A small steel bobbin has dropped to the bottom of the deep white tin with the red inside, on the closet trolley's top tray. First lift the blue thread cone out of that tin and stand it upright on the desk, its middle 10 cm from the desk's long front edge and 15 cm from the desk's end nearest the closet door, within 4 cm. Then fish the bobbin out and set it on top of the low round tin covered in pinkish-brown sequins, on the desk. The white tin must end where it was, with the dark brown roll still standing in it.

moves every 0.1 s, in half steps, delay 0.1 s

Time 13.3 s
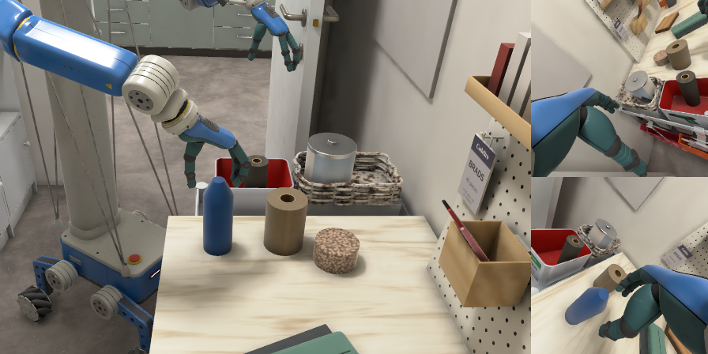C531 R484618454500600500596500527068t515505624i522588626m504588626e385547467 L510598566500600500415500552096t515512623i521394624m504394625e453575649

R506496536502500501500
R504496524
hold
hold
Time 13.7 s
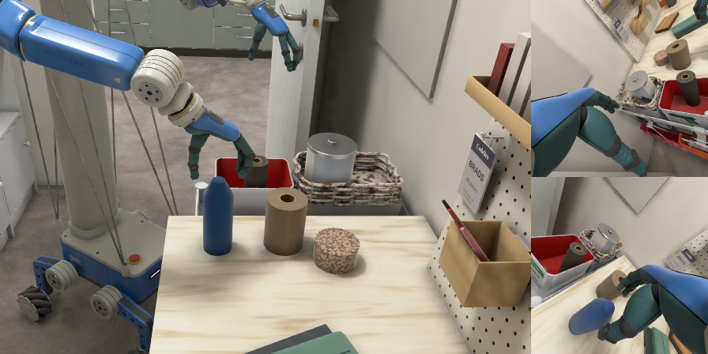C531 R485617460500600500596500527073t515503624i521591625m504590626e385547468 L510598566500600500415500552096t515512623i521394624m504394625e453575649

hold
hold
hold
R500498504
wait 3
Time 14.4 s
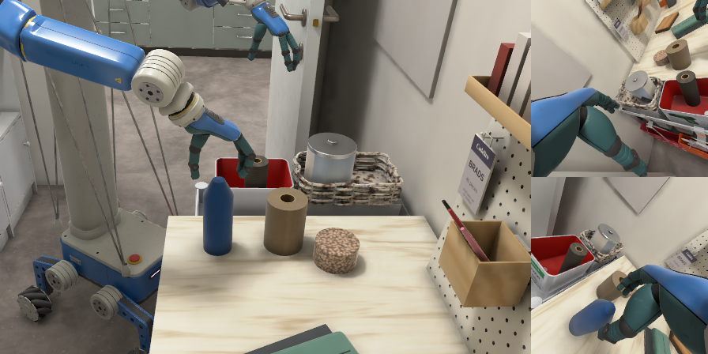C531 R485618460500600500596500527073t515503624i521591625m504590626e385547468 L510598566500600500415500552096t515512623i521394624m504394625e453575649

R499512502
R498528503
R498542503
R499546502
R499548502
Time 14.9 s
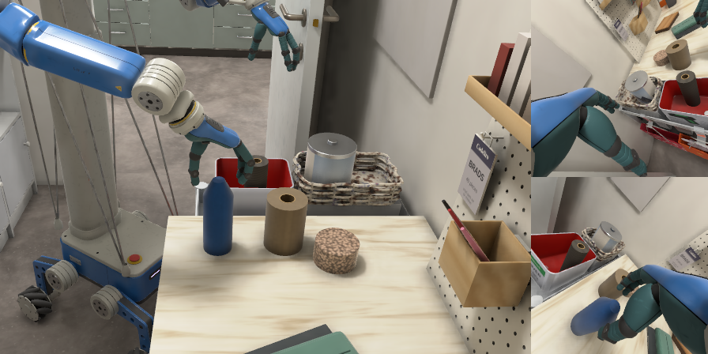C531 R485622460500600500596500527073t515503624i521591625m504590626e386549470 L510598566500600500415500552096t515512623i521394624m504394625e453575649

R499544502t501505500i500496500m500496500
R499536502t501506500m500498499
R499528502t500504500m500497500
R500516504498500499500t500508500i500494500m500497499
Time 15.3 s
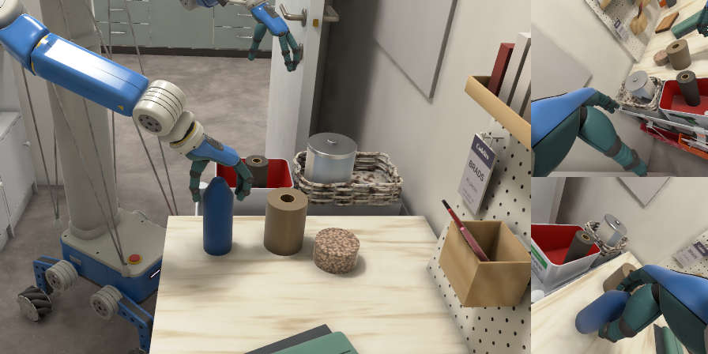C531 R485632460500600501596500527067t515506624i521588625m504588626e389553473 L510598566500600500415500552096t515512623i521394624m504394625e453575649

Rt499500500i500499500m500499500
Rt500499500
R499496502t500499500i500495500m500495500
Rt500499500i500495500
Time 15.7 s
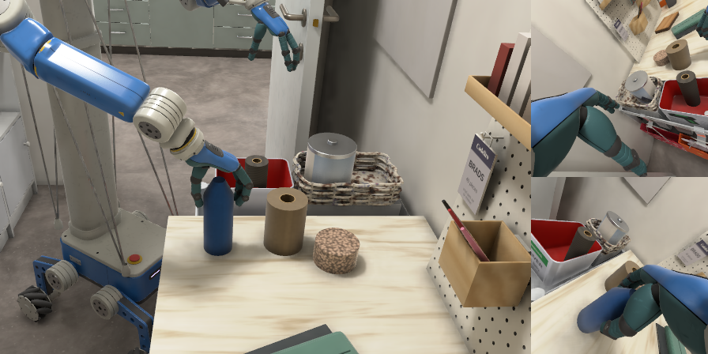C531 R485634460500600500596500527062t515509625i521585625m504586625e390554474 L510598566500600500415500552096t515512623i521394624m504394625e453575649

Ri500495500
Ri500499500m500495500
Rm500495500
Rm500495500
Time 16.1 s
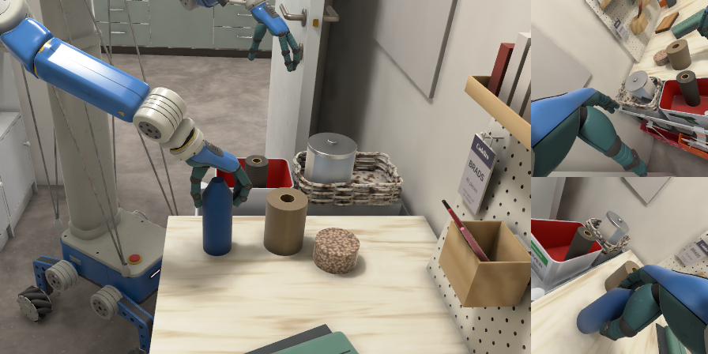C531 R485634460500600500596500527058t515508625i521581625m504581625e390554474 L510598566500600500415500552096t515512623i521394624m504394625e453575649

Rt500506500i500497500m501500500
Rt501516499i499491499m500498499
Rt501525497i499486498m500495498
Rt501524497i499485498m500492498
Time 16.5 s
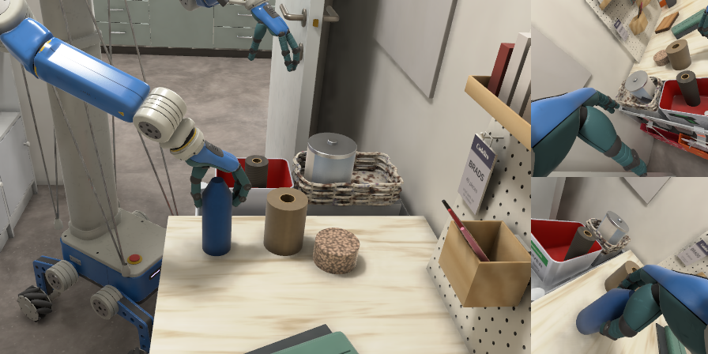C531 R485634460500600500596500527055t515509625i521579625m504579625e390554474 L510598566500600500415500552096t515512623i521394624m504394625e453575649

Rt502525496i500483497m500490498
Rm500489498
hold
Rm501490498
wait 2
R498480499
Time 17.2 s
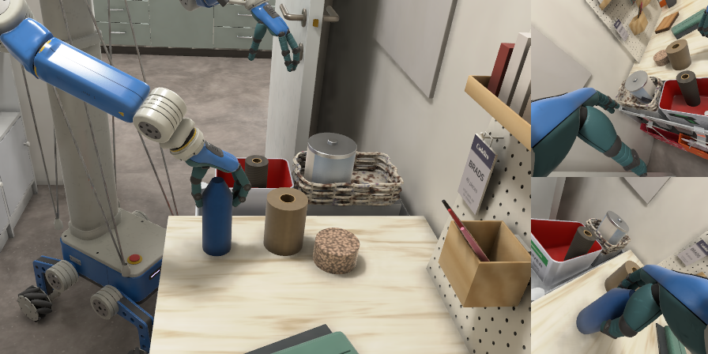C531 R485634460500600500596500527053t515511624i522578625m504578625e390554474 L510598566500600500415500552096t515512623i521394624m504394625e453575649

R499468495
R495466478
R491480464
R489492456
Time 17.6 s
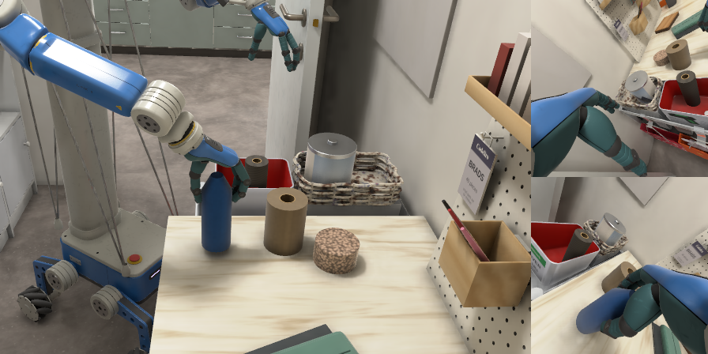C531 R484630458500600500596500527053t515511624i522578625m504579625e389552472 L510598566500600500415500552096t515512623i521394624m504394625e453575649

R491500457
R494508471
R498514485
R498518496
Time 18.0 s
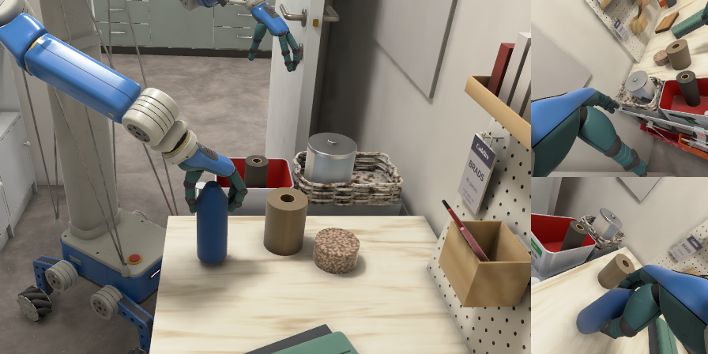C531 R483630450500600500596500527053t515511624i522578625m504579625e391551472 L510598566500600500415500552096t515512623i521394624m504394625e453575649

R497516501t501519498i499488498m500493499
Rt500506500i500496500m500498500
Rt500499500i500501500m500501500
R499498502t500497500i500503500m500503500
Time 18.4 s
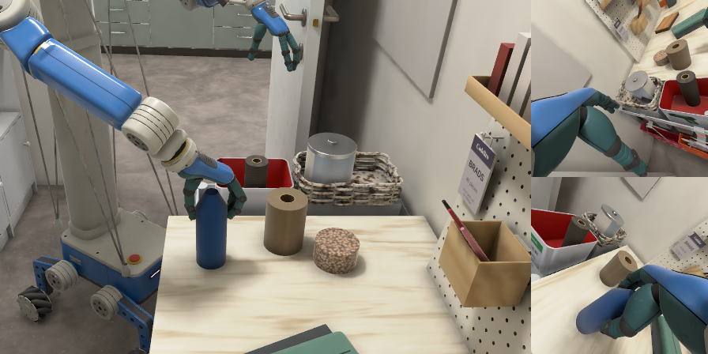C531 R483634450500600500596500527054t515510625i522579625m504579625e393552473 L510598566500600500415500552096t515512623i521394624m504394625e453575649

Rt500496500i500505500m500505500
Rt500495500i500509500m500508500
Rt500497500i500506500m500506500
Rt500500499
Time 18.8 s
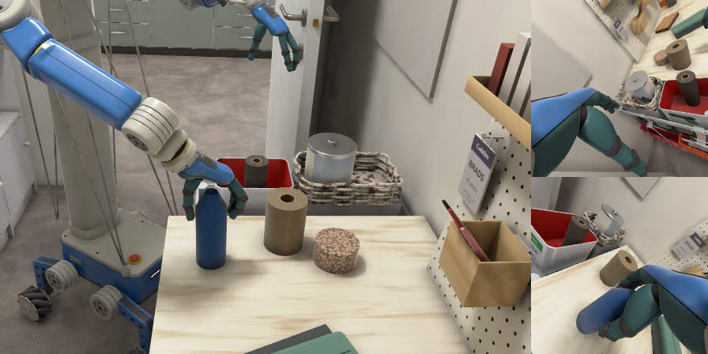C531 R483634450500600500596500527066t515505625i522586626m504586625e393552473 L510598566500600500415500552096t515512623i521394624m504394625e453575649

Rt500501500i499500500
Rt500501500
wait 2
R499474502t500499500i500502500m500502500
R500450504
R500424512499498502500
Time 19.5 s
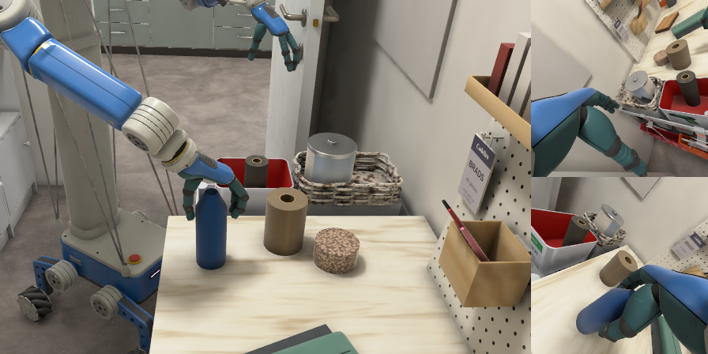C531 R483633450500600500596500527067t515505624i521588625m504588625e393552473 L510598566500600500415500552096t515512623i521394624m504394625e453575649

R501420526501494503500t500506500i500494500m500494500e474468470
R505442561500484504500t500512500i500488500m500488500e485476479
R509474597501476505500t500512500i500489500m500488500
R513496620500470507500t500511500i500489500m500488500
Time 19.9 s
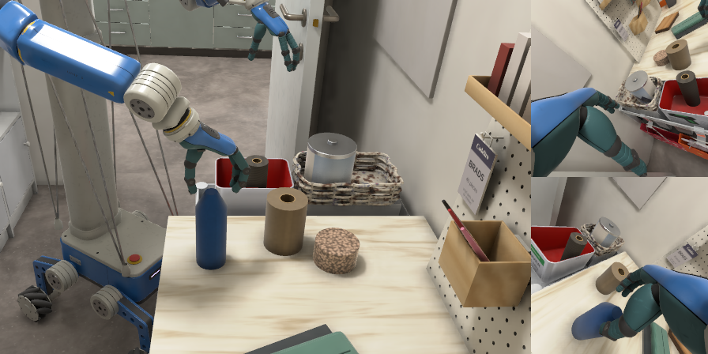C531 R483620454499600499595501531058t515510624i521583626m504583625e387547468 L510598566500600500415500552096t515512623i521394624m504394625e453575649

R515502626500470507500t500501500i500498500m500499500
R514502628499468509500t500509499i500493499m500497499
R513504629499468509500t500503500i500497500m500498500
R514502628499468509500t500500499i500499500m500499500
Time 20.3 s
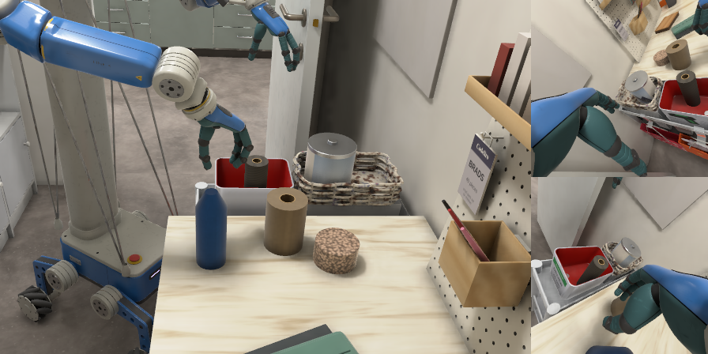C531 R485620474495600499588505547042t515518625i521575626m504575625e390549470 L510598566500600500415500552096t515512623i521394624m504394625e453575649

R512504627499470506500t501508498i500494499m500496499
R513504625498470508500t500499500i500499500m499500500
R512508622498470508500t500507499i500495499m500498499
R511524609499472506500t499497502i500503501m500500501
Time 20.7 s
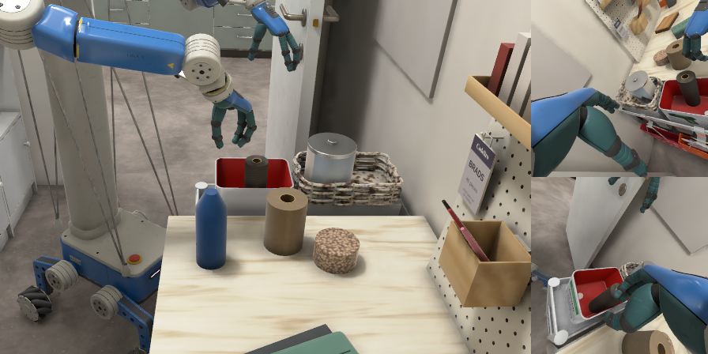C531 R488622501489599496575511566030t516525623i521569625m504572625e398552474 L510598566500600500415500552096t515512623i521394624m504394625e453575649

R509544590500478504500t500498501
R503552556498486503500t500496501
R501544526
R499526506
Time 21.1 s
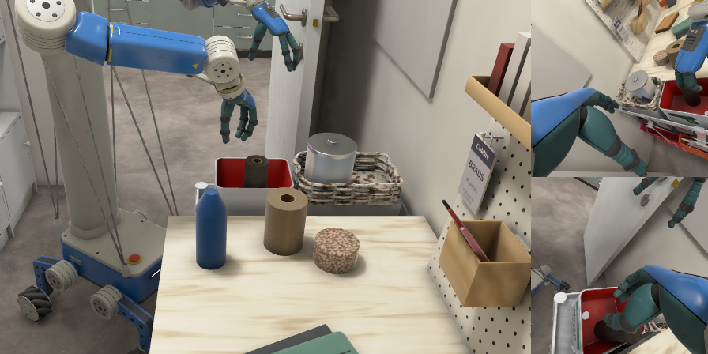C531 R490629519486599492563515576034t515523625i521571626m504572625e407556481 L510598566500600500415500552096t515512623i521394624m504394625e453575649

hold
R497498501501500498500
R497496501
hold
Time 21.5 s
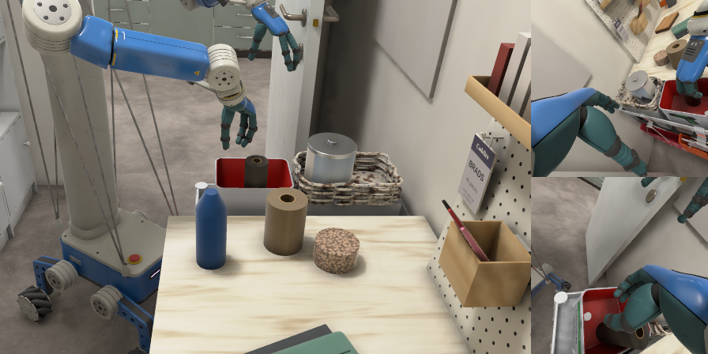C531 R490633519486599492563515577035t515522625i521572626m504572626e408557483 L510598566500600500415500552096t515512623i521394624m504394625e453575649

hold
L499500502
Re503502495 L497504501e501506498
L497508501e501512498
Re501510491 L497512501e501516498
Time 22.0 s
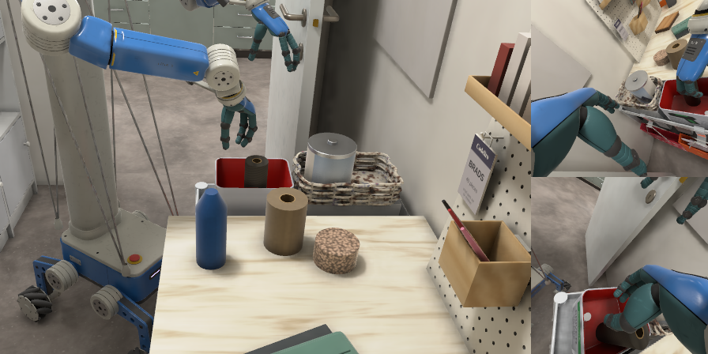C531 R490633519487599492563514577035t515522625i521572626m504572626e407557483 L510598566500600500415500552096t515512623i521394624m504394625e453575650

Re500512493 L500514500e503518499
Re500514493 L499518502e503522499
Re499518490 L499522502e501526498
R498496499e499520490 L497526501e501530498
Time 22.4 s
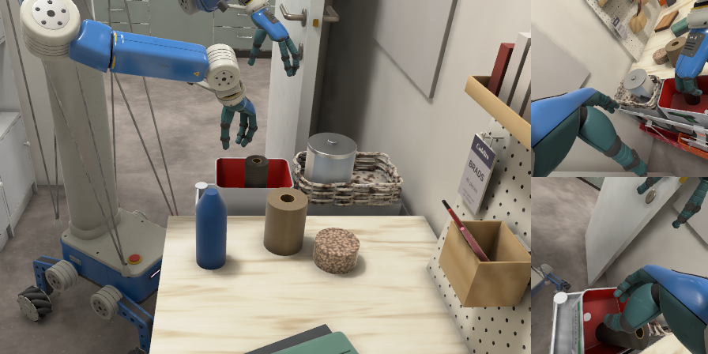C531 R490633519487599492563514577035t515522625i521572626m504572626e407560481 L510601566500600500415500552096t515512623i521394624m504394625e453578650

R499494502e499522490 L497528501e501532498
Re500524488 L497530501e503534499
Re500526488 L499534502e501538498
Re501528487 L499538502e501540498
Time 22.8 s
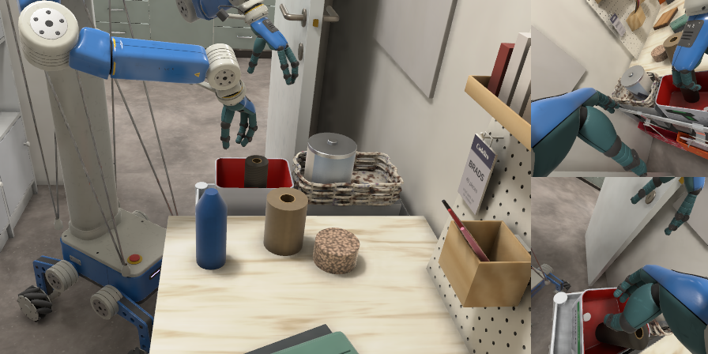C531 R490632519487599492563514577035t515522625i521572626m504572626e407564479 L510608566500600500415500552096t515512623i521394624m504394625e453584650

Re501530487 L500540500e501542498
Re501530487 L497542501e503544499
Re501532487 L497542501e503546499
Re504532486 L497544501e501548498
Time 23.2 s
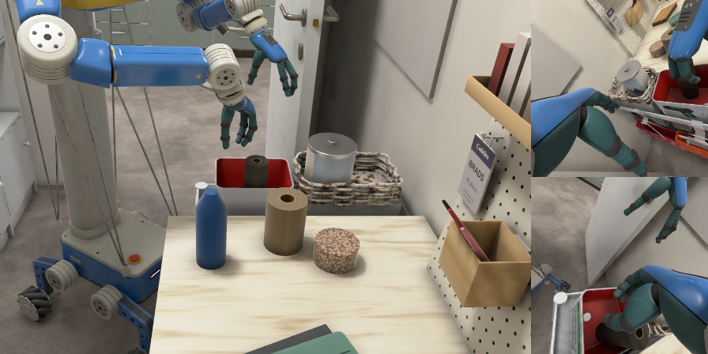C531 R490632519487599492563514577035t515522625i521572626m504572626e406569477 L510616566500600500415500552096t515512623i521394624m504394625e453592650

Re504532486 L499546502e501548498
Re504532486 L499548502e501548498
Re506532487 L499548502e500548500
Re505532489 L497550501e500548500
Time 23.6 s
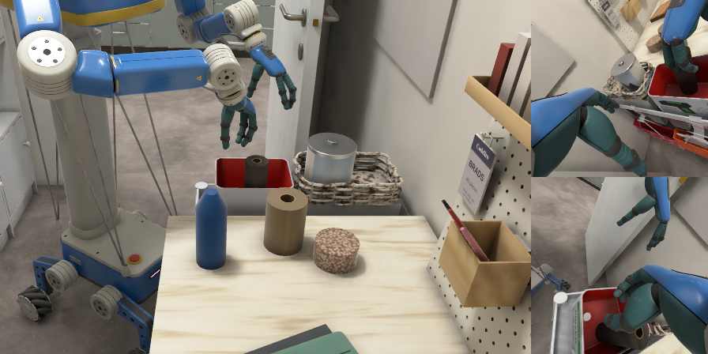C531 R490632519487599492563514577035t515522625i521572626m504572626e407576474 L510625566500600500415500552096t515512623i521394624m504394625e453601650

Re506532490 L497550501e498548499
Re506530490 L498550499e498548499
Re506530490 L500548500e500546500
Re508530491 L499544502e501546498
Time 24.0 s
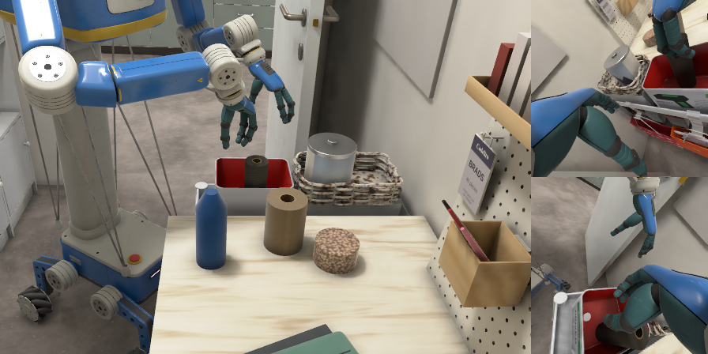C531 R490632519487599492563514577035t515522625i521572626m504572626e408582471 L510635566500600500415500552096t515512623i521394624m504394625e453610650

Re508530491 L499542502e503546499
Re509528489 L497544501e501548498
Re509530489 L497544501e501548498
Re510530492 L499544502e501548498
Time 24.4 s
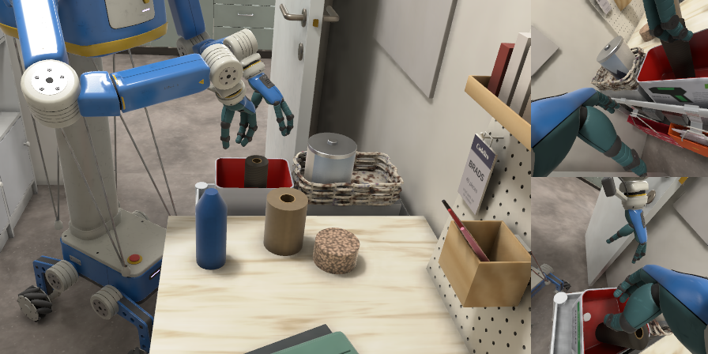C531 R490632519487599492563514576035t515522625i521572626m504572626e409587469 L510644566500600500415500552096t515512623i521394624m504394625e453619650

Re510530492 L499542502e501546498
Re510528492 L499542502e503546499
Re510528492 L499540502e503546499
Re511528493 L499538502e504546498
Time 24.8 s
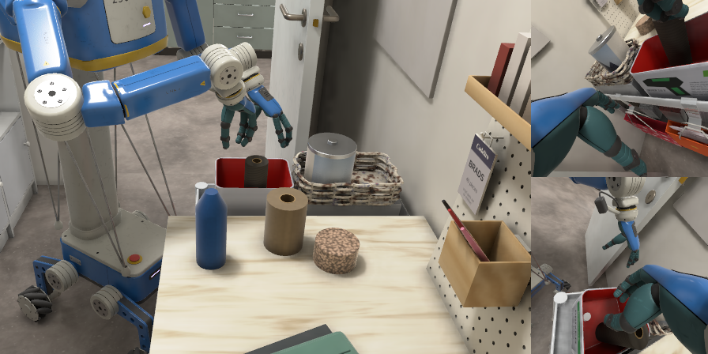C531 R490632519487599492563514577035t515522625i521572626m504572626e410593468 L510653566500600500415500552096t515512623i521394624m504394625e452628650

R497498501e511528493 L500534500e505546496
Re510526495 L498532499e505542496
Re510522495 L498530499e504536498
Re509516496 L497526501e501530498
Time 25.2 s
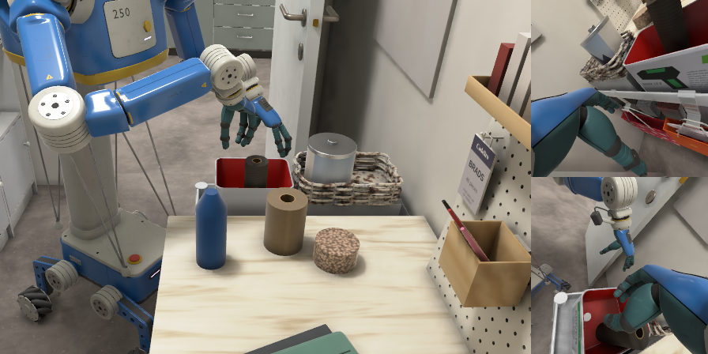C531 R490632519487599492563514576035t515522625i521572626m504572626e412598466 L510660566500600500415500552096t515512623i521394624m504394625e453637649

Re508514498 L499524502e500526500
Re507512497 L499520502e500522500
L499516502e501518498
R499500502 L499512502e501514498
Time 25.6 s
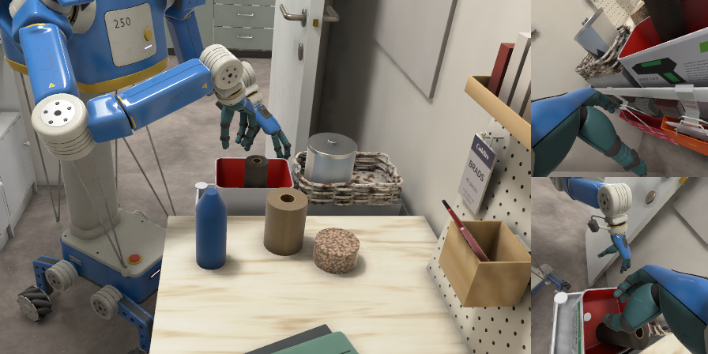C531 R490632519487599492563514576035t515522625i521572626m504572626e413601465 L510665566500600500415500552096t515512623i521394624m504394625e453642649

L499508502e501510498
L497506501e501508498
hold
hold
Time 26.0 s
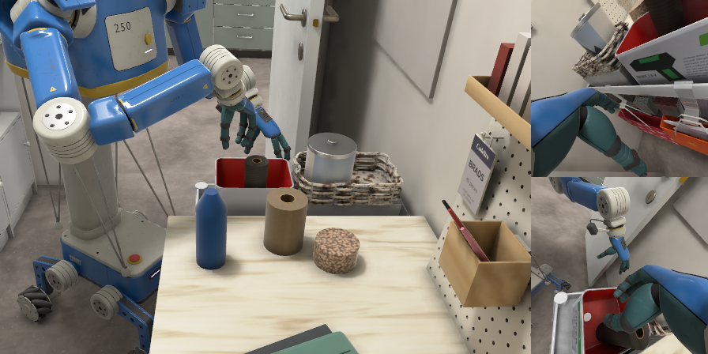C531 R490632519487599492563514576035t515522625i521572626m504572626e414603465 L510668566500600500415500552096t515512623i521394624m504394625e453645649

L500498500
hold
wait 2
R497518501
R498542499
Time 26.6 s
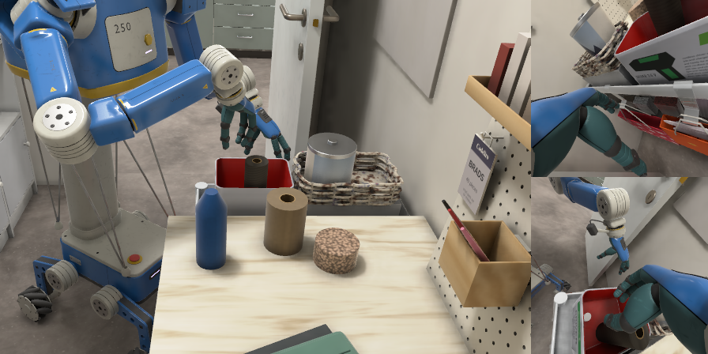C531 R490633519487599492563514576035t515522625i521572626m504572626e414603465 L510668566500600500415500552096t515512623i521394624m504394625e453645649

R498566499
R500576500
R498580503
R499578502
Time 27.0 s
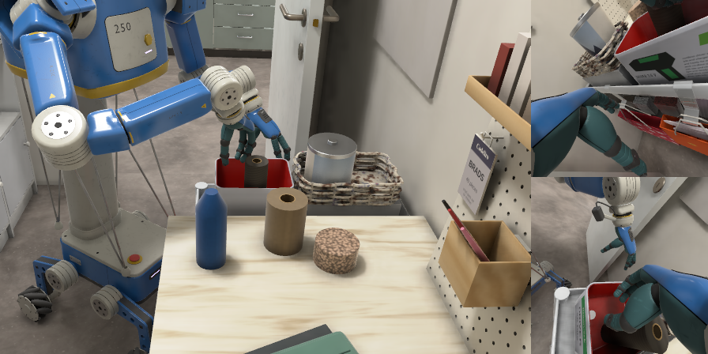C531 R490645519486599492563514576035t515522625i521572626m504572626e411607467 L510668566500600500415500552096t515512623i521394624m504394625e453645649

R497578501
R497576501
R497576501
R499572502
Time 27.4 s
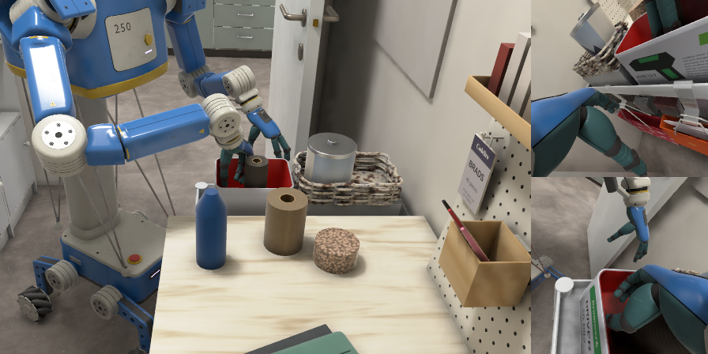C531 R490661519486599492563514577035t515522625i521572626m504572626e408613470 L510668566500600500415500552096t515512623i521394624m504394625e453645649

R499560502
R499546502
R499526502
hold
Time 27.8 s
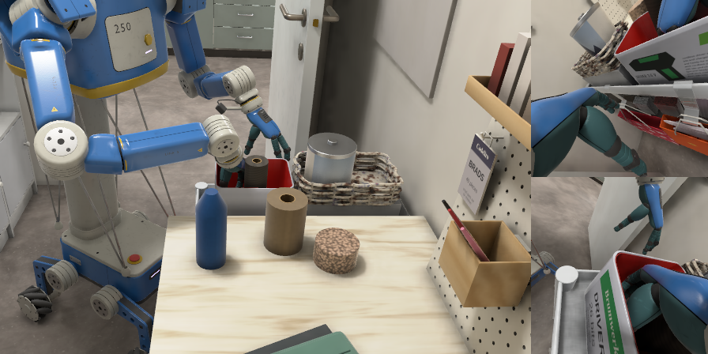C531 R490672519487599492563514577035t515522625i521572626m504572626e407618473 L510668566500600500415500552096t515512623i521394624m504394625e453645649

hold
hold
R498506499
R498518499
R497526501499500502500
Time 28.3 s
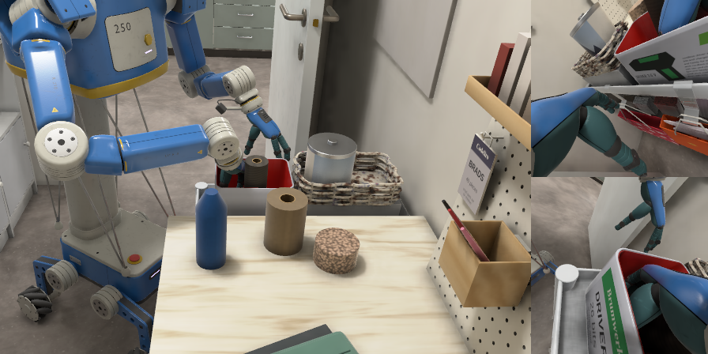C531 R490673519487599492563514577035t515522625i521572626m504572626e407618473 L510668566500600500415500552096t515512623i521394624m504394625e453645649

R499526502t500502500i500498500m500499500
R499524502t500506499i500496499m500498499
R499522502t500501500i500498500m500499500
R499512502t500504499i500497499m500498499
